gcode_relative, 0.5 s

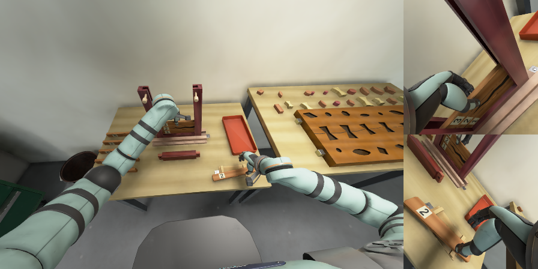R 365 -229 800, 0 0 -100, 99 11 0, 49, tips 13 8 104, 18 70 105, 4 70 106. L 600 54 848, -4 0 -100, -100 7 4, 8, tips 13 -30 104, 18 -51 104, 4 -50 102. Base. Camera 147 -10 1345, 60 -8 -80, -11 -99 1

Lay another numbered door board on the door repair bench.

T1 G91 G1 X0.0 Y0.0 Z0.0 A0.0 B0.0 C0.0 S48.4
T2 G91 G1 X0.3 Y0.3 Z11.1 A0.0 B0.0 C0.0 S0.0
T2 M100 (thumb) -0.1 -1.2 -0.4
